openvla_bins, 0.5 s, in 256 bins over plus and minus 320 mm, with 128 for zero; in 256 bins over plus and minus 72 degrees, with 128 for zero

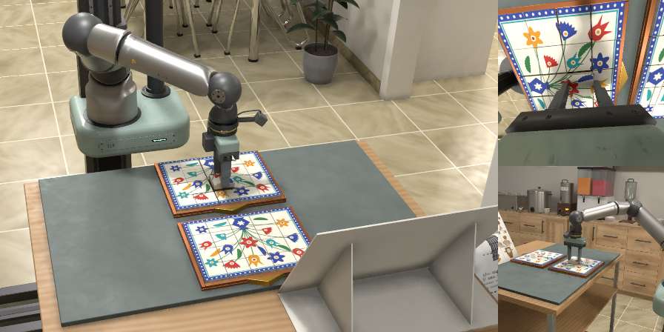R -64 21 1846, -4 84 53, 30 52 -80, 48. Base. Camera 1069, 5 -84 -54

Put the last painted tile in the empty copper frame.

128 130 129 128 128 128 88 128 128 128
